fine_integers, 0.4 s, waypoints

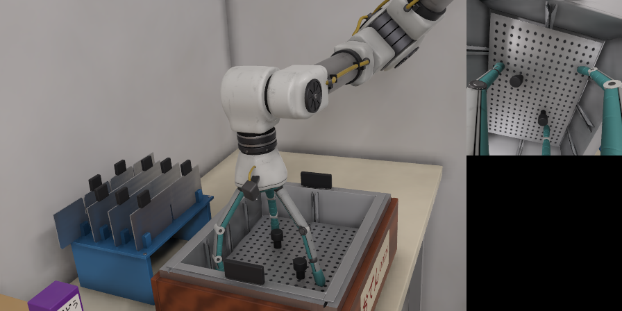R 453 -178 838, -3 0 -100, 75 -66 -2, 175, tips 0 -98 199, 72 42 200, -86 57 198. Base. Camera 456 583 1325, 5 -93 -36, -100 -2 -9
45327,-17779,83799,-28519,-12948,431,17490,0,-9793,19934,7241,4195,19951,-8593,5651,19764,0,0,0

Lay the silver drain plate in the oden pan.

45327,-17779,86799,-28513,-12944,519,14904,0,-8424,19947,6173,3555,19953,-7346,4233,19912,19,11,5
